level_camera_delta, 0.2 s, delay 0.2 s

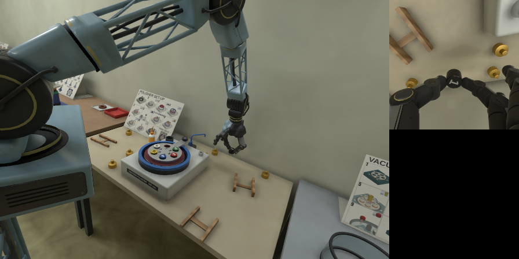R 270 485 897, 15 97 17, -68 -3 73, 25, tips 0 -25 175, 30 98 175, 0 23 177, -30 96 176. Base. Camera 630, 5 41 91, 99 -13 0

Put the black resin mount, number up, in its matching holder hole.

R398479494499521500486t500520492i500497501m500468486r500499501 B500500500
